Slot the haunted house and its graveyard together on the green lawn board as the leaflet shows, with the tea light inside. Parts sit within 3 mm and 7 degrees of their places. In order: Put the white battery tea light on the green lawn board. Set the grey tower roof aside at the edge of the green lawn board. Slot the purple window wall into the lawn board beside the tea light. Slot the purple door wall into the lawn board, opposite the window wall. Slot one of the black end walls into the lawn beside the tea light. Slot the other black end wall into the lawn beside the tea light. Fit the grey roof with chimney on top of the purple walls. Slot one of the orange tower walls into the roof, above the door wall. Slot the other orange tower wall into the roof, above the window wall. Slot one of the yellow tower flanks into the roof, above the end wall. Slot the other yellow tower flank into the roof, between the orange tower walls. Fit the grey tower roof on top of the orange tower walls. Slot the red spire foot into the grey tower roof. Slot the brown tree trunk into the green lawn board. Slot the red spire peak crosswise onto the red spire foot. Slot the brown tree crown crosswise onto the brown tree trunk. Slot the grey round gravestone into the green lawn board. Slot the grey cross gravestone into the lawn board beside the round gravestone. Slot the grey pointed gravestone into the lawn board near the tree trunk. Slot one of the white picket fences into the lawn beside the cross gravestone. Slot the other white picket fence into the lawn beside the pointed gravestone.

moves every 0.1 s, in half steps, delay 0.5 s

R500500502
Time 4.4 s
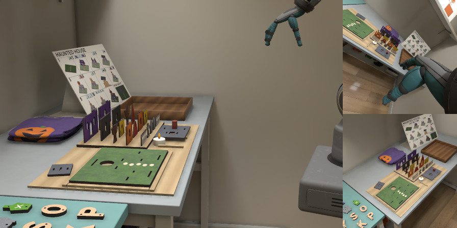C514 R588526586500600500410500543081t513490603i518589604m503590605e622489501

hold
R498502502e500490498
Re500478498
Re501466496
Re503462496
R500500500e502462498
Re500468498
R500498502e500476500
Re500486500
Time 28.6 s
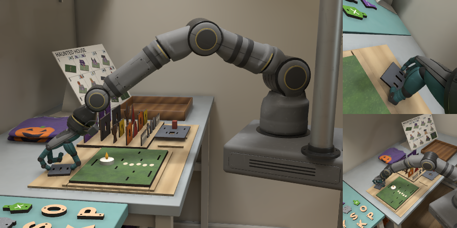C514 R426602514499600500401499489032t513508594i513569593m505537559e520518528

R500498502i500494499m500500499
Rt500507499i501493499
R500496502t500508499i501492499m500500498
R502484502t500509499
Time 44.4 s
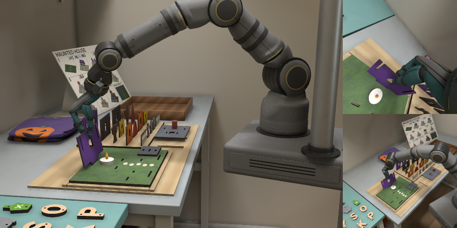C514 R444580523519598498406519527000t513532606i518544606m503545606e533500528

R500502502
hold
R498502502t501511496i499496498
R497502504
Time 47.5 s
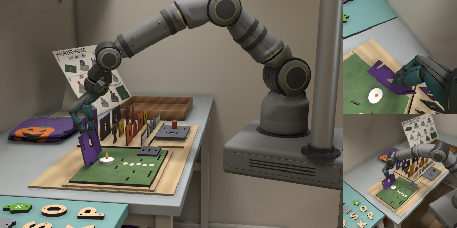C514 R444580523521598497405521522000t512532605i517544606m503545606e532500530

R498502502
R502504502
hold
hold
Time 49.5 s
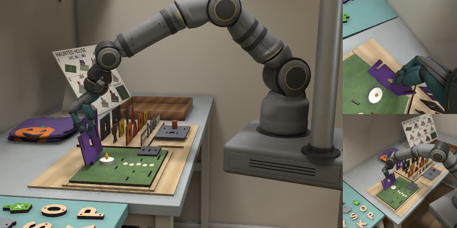C514 R444580523521598497405521522000t512532605i517544606m503545606e532500530

R500502502
R500504502
R498502502
R496502501
R495500503
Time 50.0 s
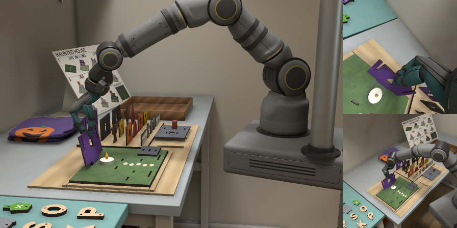C514 R444580523519598497404519521000t512532605i517544606m503545606e533499530

R495500503
R497502504
R500504502
hold
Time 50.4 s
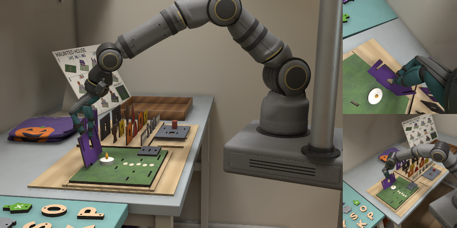C514 R443581523519598497404519521000t512532605i517544606m503545606e532499530

hold
hold
R510498500502500513500
R518496500504500523500
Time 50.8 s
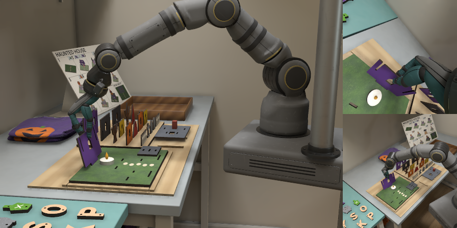C514 R443581523519598497404519521000t512532605i517544606m503545606e532500530

R523496498505500527500
R523500498503500525500
R518504500504500521500
R515504499503500517500
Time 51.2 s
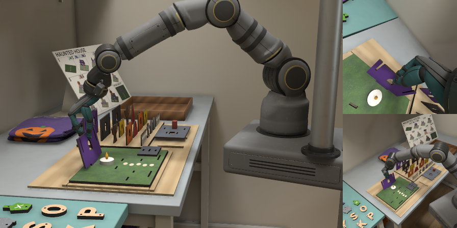C514 R443582523519598497404519521000t512532605i517544606m503545606e532500530

R508504500
R504502501499500504500t501509498i500498499m500498499
Rt500503500i500499500m500499500
Rt500499500i500501500m500501500
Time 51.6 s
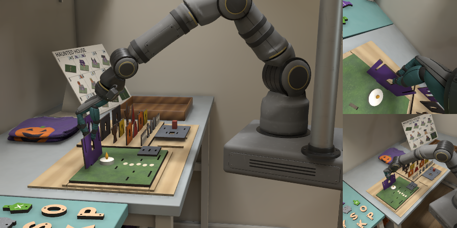C514 R446582523503600500402503521000t512532605i517544606m503545606e538495527

R500500502m500501500
Rt500498499i500502500m500502499
Rt500498500i500504501m500503500
Rt500495499i500509500m500506500
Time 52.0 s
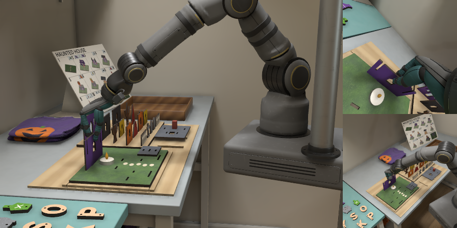C514 R447582523497600500402497521000t512532605i517544606m503545606e541494523

Rt501493499i500515500m500508500
Rt501496499i500510499m500505500
Ri500505499
Rt500501500i501499500
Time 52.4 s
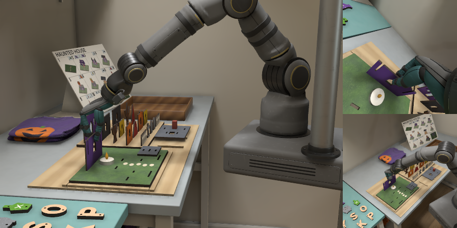C514 R447582523497600500402497521003t512529606i517544606m503547605e541494523

hold
hold
hold
R502484502
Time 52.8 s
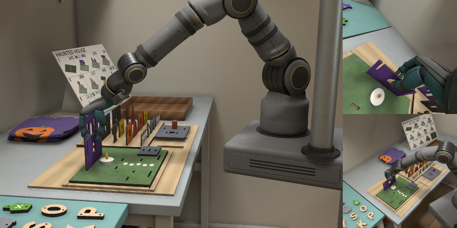C514 R447583523497600500402497521018t513524605i517556606m503554605e541494523

R502466502
R501446506
R499436516
R490442549
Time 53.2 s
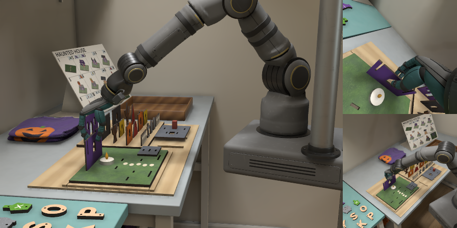C514 R447583523497600500402497521016t513525605i518554606m503554606e541494523

R482458580500498498500
R477480608
R475494617500496498500
R474502621
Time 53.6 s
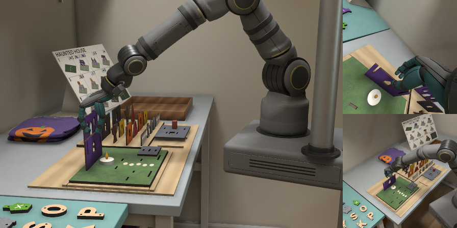C514 R447576523497600500402497521016t513525605i518554606m503554606e543492525

R474502621498496500500
R474502621
R474502621498498498500
R475502619500498498500
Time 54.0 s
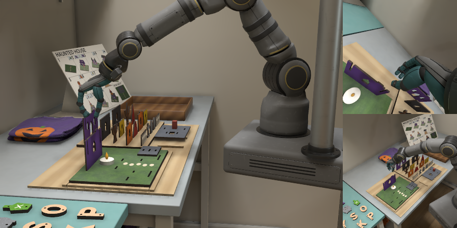C514 R444569538498600501402498520016t513525605i518554606m503554606e543490533

R475504617500496498500
R478508604
R483516586
R490524553
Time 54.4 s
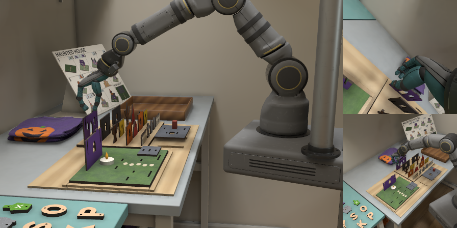C514 R439570560498600500402498518016t513525605i518554606m503554606e539493545

R495528524
R499520504500500500500
hold
hold
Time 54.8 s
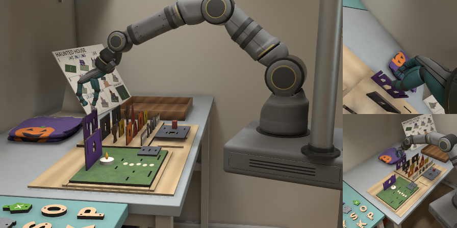C514 R435571580500600500401500516016t513525605i518554606m503554606e534500557

hold
R500498502
R497500504 B499501500
R494500509 B496502500
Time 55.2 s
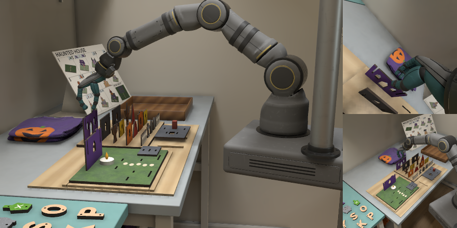C514 R434575585500600500401500516016t513525605i518554606m503554606e532504561

R489498512 B493503500
R487498516 B490503500
R482498521 B488504500
R481498523 B487505500
R479500524 B487505500
R479500524 B487505500
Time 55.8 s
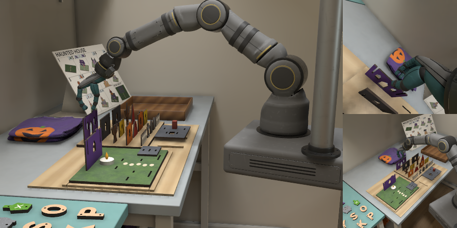C514 R434576585500600500401500516016t513525605i518554606m503554606e531505561

R479500524 B488505500
R482500519 B489504500
R485500515 B491503500
R489500514 B493502500
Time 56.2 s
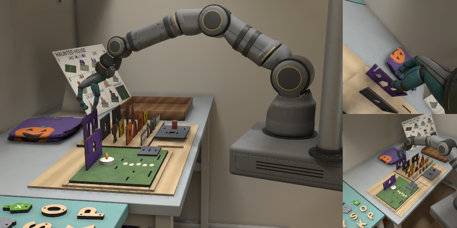C514 R434575584500600500401500516016t513525605i518554606m503554606e532509559

hold
R497500504
hold
hold
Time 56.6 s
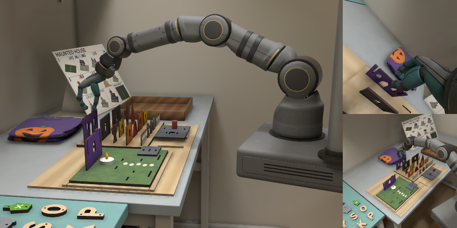C514 R434575584500600500401500516016t513525605i518554606m503554606e533516556

hold
R500508502
R500518502
R500528502
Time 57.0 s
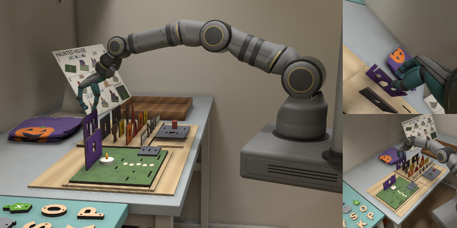C514 R434575585500600500401500516016t513525605i518554606m503554606e533519556

R500532502
R500530502
R502524500
R502514500
hold
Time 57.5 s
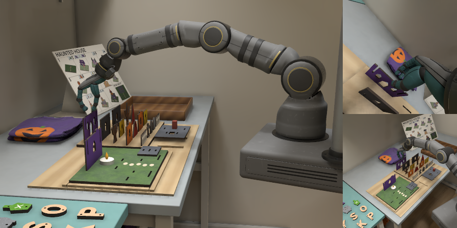C514 R434577585500600500401500516016t513525605i518554606m503554606e533520556

hold
Rt500503500i500495500m500497500
Rt500506500i500493500m500494500
Ri500493500
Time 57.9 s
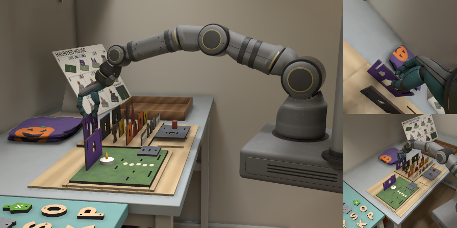C514 R434583585500600500401500516016t513525605i518554606m503554606e532522556

Rt500505500i500492500m500494500
Rt500505500i500493499m500494500
Rt500505500m500494500
Rt500503499m501499499
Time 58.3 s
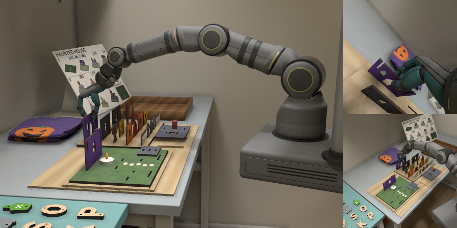C514 R434583585500600500401500516014t513526605i518552606m503553606e532522557

Rt501508497i499495498m501500498
hold
R500490500t501509497i499493498m500497499
R500478500
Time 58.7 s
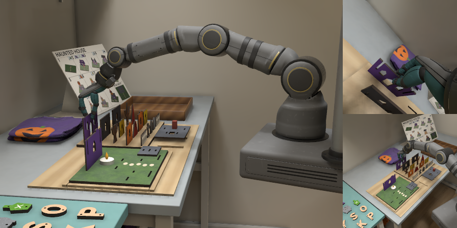C514 R434583585500600500401500516002t513531605i518545606m503546606e532522556

R500470502
R502470502
R502480502
R502490500
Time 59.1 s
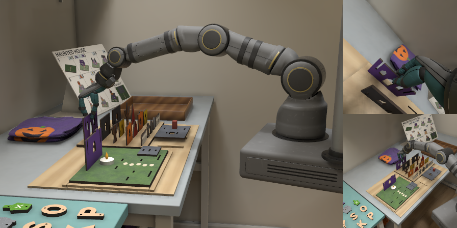C514 R434583585500600500401500516000t513532605i518544606m504546605e532522556

R500496500
hold
hold
hold
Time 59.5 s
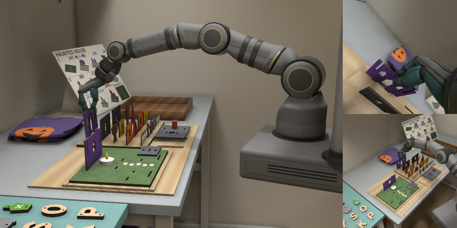C514 R434579585500600500401500516000t513532605i518543606m503545605e533521556

hold
R502484500
R502466500
R505440495
R509422485
R519410463500500502500
R531410443501500506500
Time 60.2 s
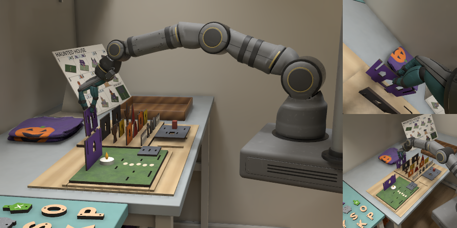C514 R434578585500600500401500516000t513532605i518543606m503545605e533521556

R544428419502502511500
R553452404502502513500
R559474395501502515500
R561488394501504515500
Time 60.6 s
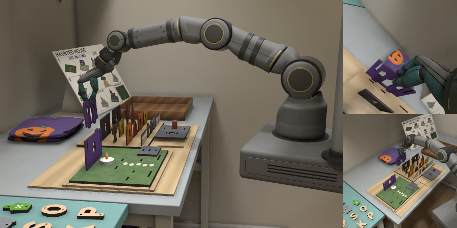C514 R434569584500600500401500516000t513532605i518543606m503545605e534517555

R561494394501504515500
R560496391501504515500
R560496391501502515500
R559496393503502515500
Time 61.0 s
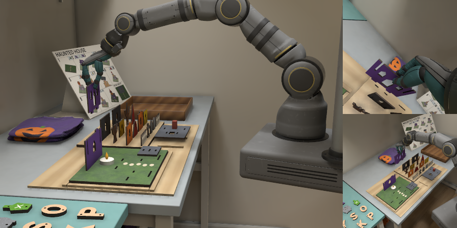C514 R441555570494600501402494517000t513532605i518543606m503545605e545498547

R559498397502502513500e562478451
R554502398502504513500e558484464
R549524408500504512500
R542552421500502510500
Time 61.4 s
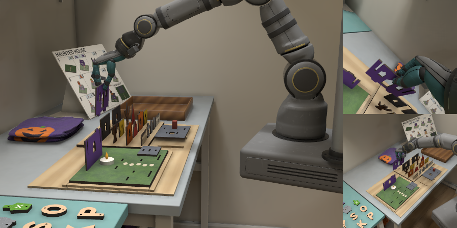C514 R452553551484599503403483519000t513532605i518543606m503545605e559486535

R529580445501500506500
R514598470
R504598489
R500584498
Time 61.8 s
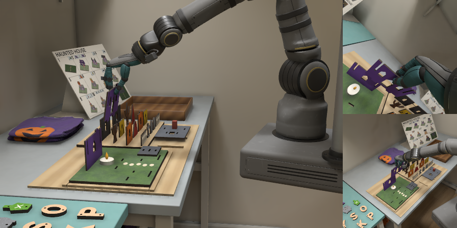C514 R462553531475597505406474521000t513532605i518543606m503545605e570482526

R502560500
R504540501t502509497m500498499
R504522501
hold
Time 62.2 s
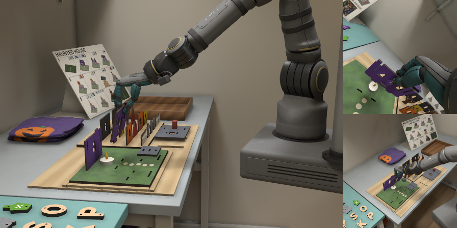C514 R468566520470595506407470521000t513532605i518543606m503545605e570483520

hold
hold
hold
hold
